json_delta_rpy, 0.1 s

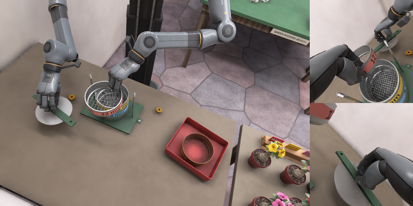R 540 -361 902, 33 -5 -94, 94 -9 33, 20, tips 18 31 123, 25 65 125, 6 69 124, -14 61 121. L 489 -120 989, 18 -17 -97, -72 65 -25, 0, tips 17 -34 123, 24 -48 124, 6 -48 123, -13 -52 120. Base. Camera 1005 -62 1639, -56 13 -82, 2 99 14

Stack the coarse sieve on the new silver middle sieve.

{"right": {"grip": 0.06}, "left": {"position": {"x": -18.3, "y": 7.5, "z": -0.2}, "rotation": {"roll": 0.5, "pitch": 0.3, "yaw": -0.5}}}
